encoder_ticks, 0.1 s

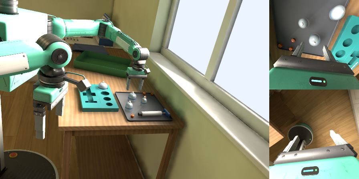R joints 132 79 -116 124 -75 99 -135, 421 -396 242, 0 0 -100, 0 -100 0, 110. L joints 93 52 -100 98 91 -83 -18, 606 306 87, 0 1 -100, -90 -44 0, 66. Torso joints 574. Base. Camera 652 -928 633, -3 91 -41, 98 11 18
3554,2947,728,3464,1196,3169,510,110,3107,2639,914,3159,3080,1107,1841,66,574,0,0,2048

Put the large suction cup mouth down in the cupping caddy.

3554,2947,728,3464,1196,3169,509,110,3100,2636,913,3157,3077,1113,1842,66,574,0,0,2048
